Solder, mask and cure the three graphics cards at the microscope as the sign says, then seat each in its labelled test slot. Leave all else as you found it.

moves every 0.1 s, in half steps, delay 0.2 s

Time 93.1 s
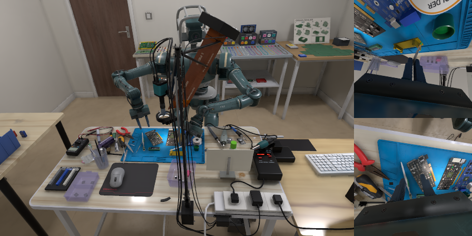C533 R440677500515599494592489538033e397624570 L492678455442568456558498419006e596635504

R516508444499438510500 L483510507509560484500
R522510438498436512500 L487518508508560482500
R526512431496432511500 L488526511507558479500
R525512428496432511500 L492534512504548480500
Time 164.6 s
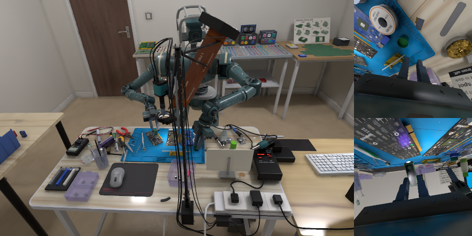C533 R459674488519541411598501521021e402662596 L512678453468593484550503413020e593621501

hold
hold
R502504501
R503510503
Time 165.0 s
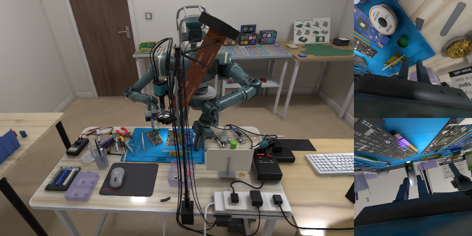C533 R460674489516537409599499517021e404665598 L512678453468594484550503413020e593621501

R503512503
R501510503
R501506503
hold
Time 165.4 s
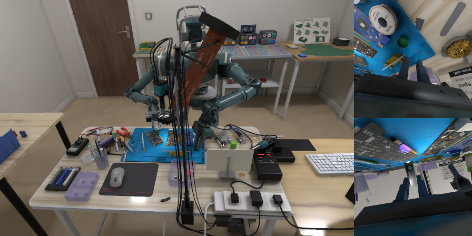C533 R460676490516537409599499517021e405666599 L512678453468594484550503413020e593621501

hold
hold
hold
hold
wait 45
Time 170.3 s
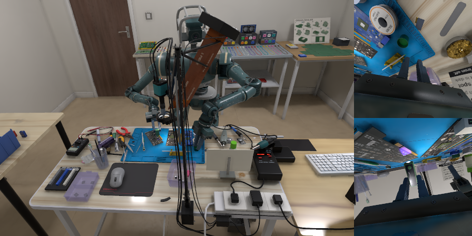C533 R460676490516538409599499517021e405666599 L512678453468594484550503413020e593621501

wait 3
R498496499502496501500 L509496511501494498540
R495490496503492503500 L522492524501488498540
R489486488509484511500 L542486541501480496540
R481486479517472518500 L555482557504474493540
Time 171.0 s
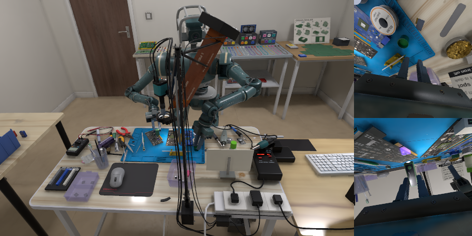C533 R460676490518539409598499519021e403663598 L513678455469594484553502415030e596620502

R472488474524464524500e472448476 L557482564504470493534e557474520
R467492473526458529500e470418455 L557482566504468493500
R465496472528454532500 L546488573504464493500
R455492469531452535500 L533496582506458495500
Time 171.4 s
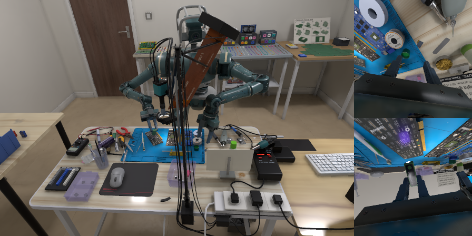C533 R456673485530554421591510541021e396649590 L525674467477595480569501428066e608616507

R469496471531450533500 L514500586505452497500e513490506
R486506472531450533500 L502506591505448497500e489490496
R505520472531452535500 L495510595504446499500
R522534471532454538500 L495510595504444499500
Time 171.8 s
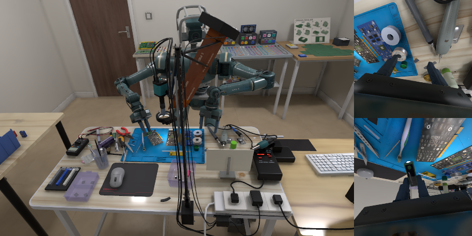C533 R448673479537577449565517574021e398638573 L530673485487596477589502454078e611614508

R535538469532456539500 L493506594504444499500
R539544470531458541500 L492510596504446499500
R534544473526462536500 L494510592503448499500
R526540477522468530500 L495510587503450499500
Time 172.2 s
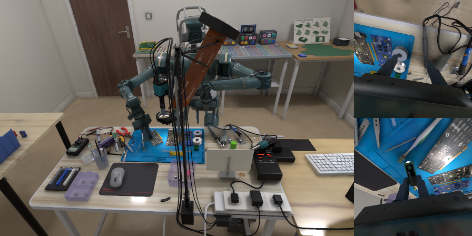C533 R453680472525595482530510595021e415634549 L529675506497597477600502495078e603615504

R517534486514480521500e563488459 L495508568504460501500
R509528492507490511500 L498504546502472501500
R503520497 L498502525502484501500
R500516500 L499502508
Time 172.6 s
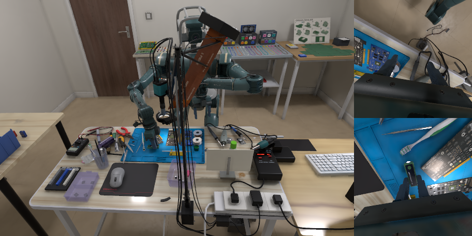C533 R458688468507600499509500600021e430632539 L528677523504598479596502527078e592616501

R500508500
L500500500
hold
R500502500500500500500
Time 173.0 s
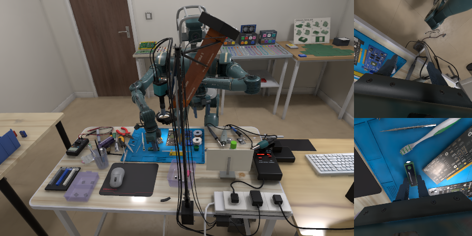C533 R458691468507600500508499600021e430633539 L528677525505598480595502532078e591617501

R500502500500500500512
hold
hold
hold
R500498500
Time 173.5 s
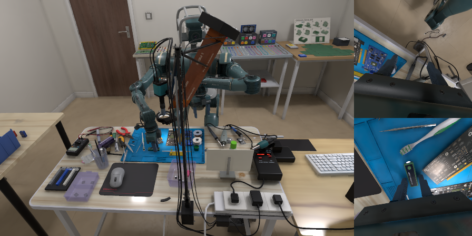C533 R458691468507600500508499600033e430633539 L528677525505598480595502532078e591617501

R498488499
R496476501
R480466502499500504500
R463460503500500506500
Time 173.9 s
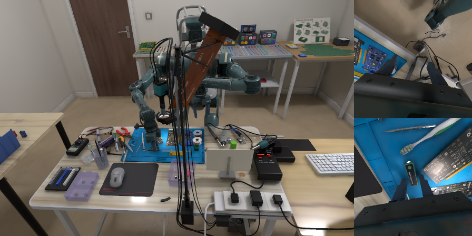C533 R458688468507600500508499600033e429632539 L528677525505598480595502532078e591617501

R460466502502500507500
R468476502
R480488502501500504500
hold
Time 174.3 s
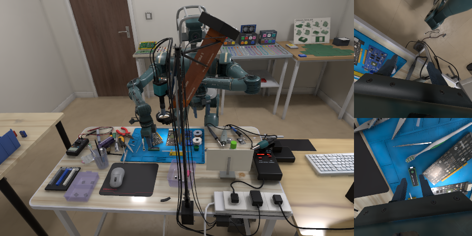C533 R450681468502600500508499600033e426628540 L528677525505598480595502532078e591617501

R500500500
hold
hold
R499510491
R497522482
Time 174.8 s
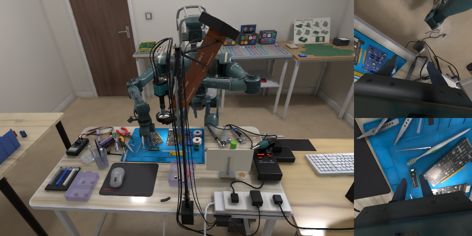C533 R449681469501600500508499600033e426628540 L528677525505598480595502532078e591617501

R498530479
R498532479500502500500
R499532485
R500530494
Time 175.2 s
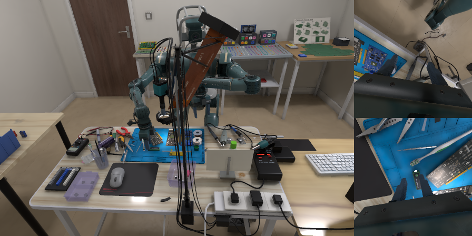C533 R449685465501600501508499600033e432629537 L528677525505598480595502532078e591617501

R501520498
R500510500
R500500500
R500486500
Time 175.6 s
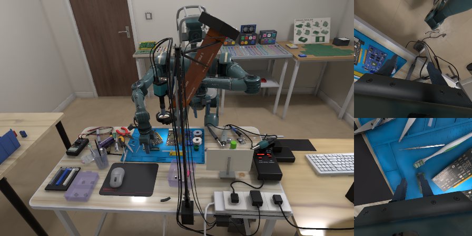C533 R449689463501600500509500600033e434631537 L528677526505598480595502532078e591617501

R500482500498500499500
hold
hold
hold
